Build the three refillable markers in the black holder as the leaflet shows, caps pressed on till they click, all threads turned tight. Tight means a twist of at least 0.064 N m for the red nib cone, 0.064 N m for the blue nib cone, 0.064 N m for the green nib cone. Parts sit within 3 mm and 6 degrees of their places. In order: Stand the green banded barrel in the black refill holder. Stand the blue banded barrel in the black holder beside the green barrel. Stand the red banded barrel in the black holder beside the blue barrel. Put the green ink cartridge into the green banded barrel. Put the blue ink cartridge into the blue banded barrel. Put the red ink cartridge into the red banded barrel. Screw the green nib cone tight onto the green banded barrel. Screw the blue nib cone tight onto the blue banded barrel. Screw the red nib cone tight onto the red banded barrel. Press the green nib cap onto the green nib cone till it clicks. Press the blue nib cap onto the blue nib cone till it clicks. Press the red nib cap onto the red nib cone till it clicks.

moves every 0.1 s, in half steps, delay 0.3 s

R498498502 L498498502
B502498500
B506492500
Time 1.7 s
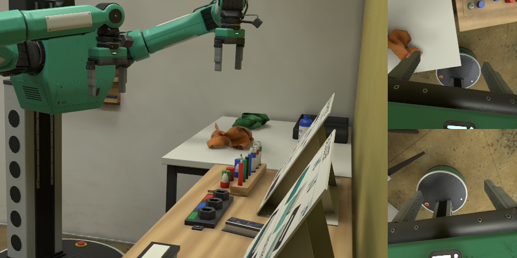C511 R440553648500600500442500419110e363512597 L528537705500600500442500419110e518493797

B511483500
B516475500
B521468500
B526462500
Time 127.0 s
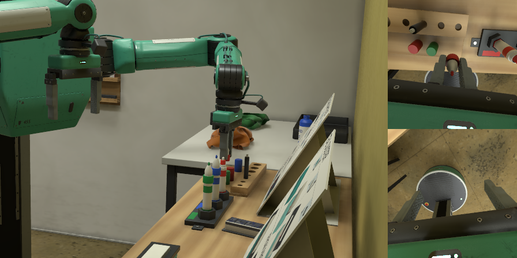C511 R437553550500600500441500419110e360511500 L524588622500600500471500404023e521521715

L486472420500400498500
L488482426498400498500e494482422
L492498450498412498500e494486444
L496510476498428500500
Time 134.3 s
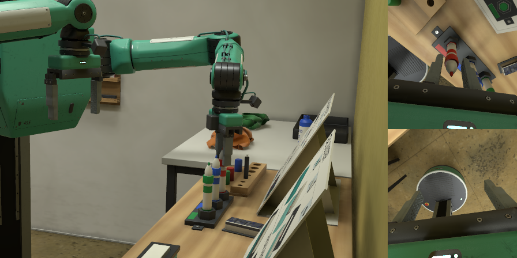C511 R437553550500600500441500419110e360512500 L521587596501600500546499411033e522519689

hold
hold
hold
L500498502500500500484
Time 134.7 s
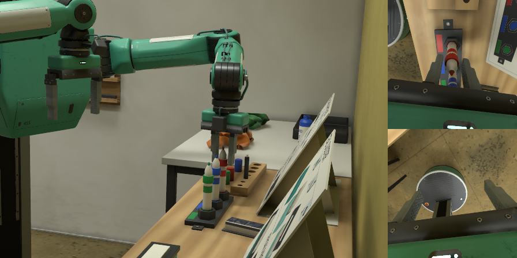C511 R437553550500600500441500419110e360512500 L521587596500600500590500456033e521517688

hold
hold
hold
L498498502498526500494
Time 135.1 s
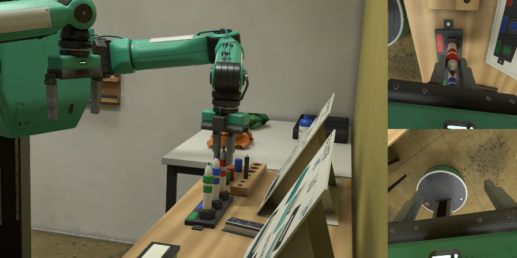C511 R437553550500600500441500419110e360512500 L521587596500600500590500456023e521517688

L498498502498574500500e500502496
L498498502500608500500
L498498502500616498500
L500498502500616500500e500506496
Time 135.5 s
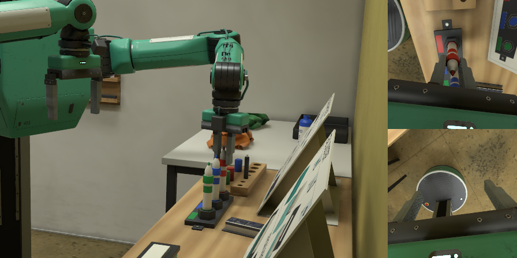C511 R437553550500600500441500419110e360512500 L521587596500600500581500442023e522518689

L500498502500616500500
L500498502500618498500
L500500502500618498500e500506494
L500498502500618500500
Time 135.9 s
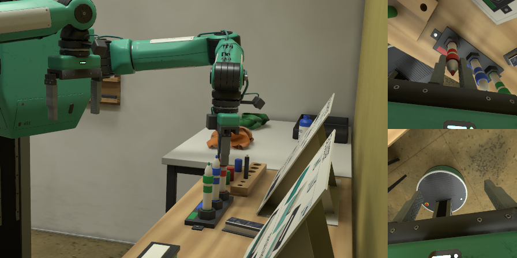C511 R437553550500600500441500419110e360512500 L521587596500600500507500400023e522519689

L500498502500618498500
L500498502500618498500e500504492
L500500500500616498500
L500498500500616498500
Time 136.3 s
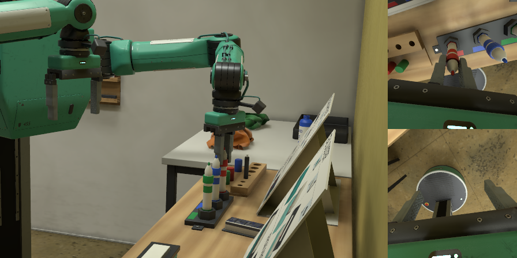C511 R437553550500600500441500419110e360512500 L521587596500600500426500433023e522520689

L500498502500618498500e500504496
L500498502500618498500
L500498502498618498500e500502496
L500498502498618498500
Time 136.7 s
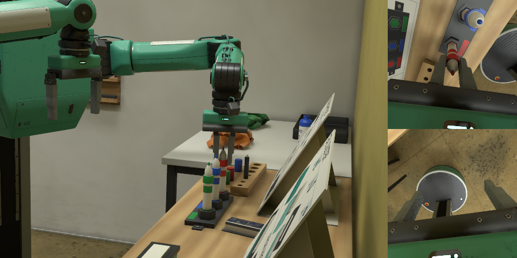C511 R437553550500600500441500419110e360512500 L521588596500600500401500515023e522522689

L500498500498618498500
L500500500500618498500e500506496
L500500500500616498500
L500498500498616500500e500504496
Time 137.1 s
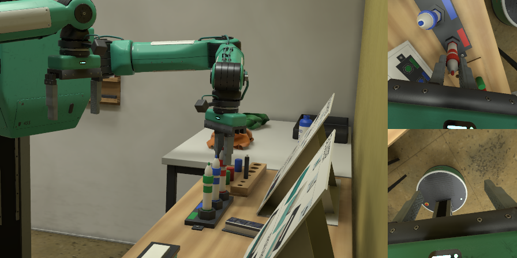C511 R437553550500600500441500419110e360512500 L521587597500600500450500587022e522523689

L498498502498618500500
L498498502498592498500
L498498502498542498500
L500498500500510500510
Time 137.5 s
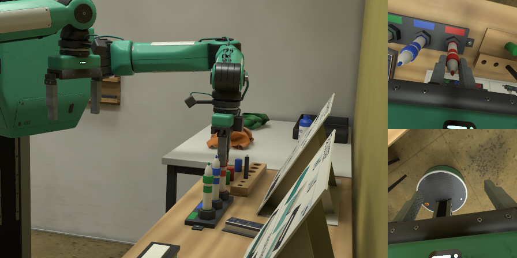C511 R437553550500600500441500419110e360512500 L521588596500600500537500593022e522524689

hold
hold
hold
L498498502500474500500e500496500
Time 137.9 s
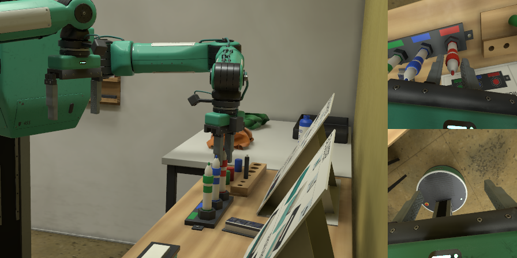C511 R437553550500600500441500419110e360512500 L521588596500600500563500578033e522525689

L498498502500426500500
L498498502500394500500e500498500
L498500502500384500500
L500498502500382500500e498492494
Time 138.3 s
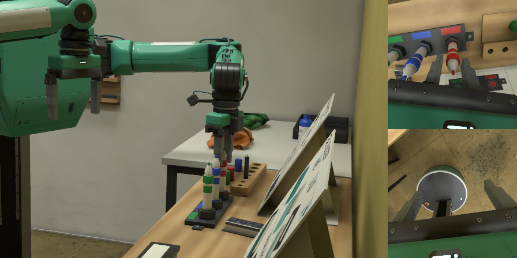C511 R437553550500600500441500419110e360511500 L521587596500600500550500587032e522524689

L500498502500382500500
L498496502500382500500
L498498502500382500500e500498496
L498500502500382500500
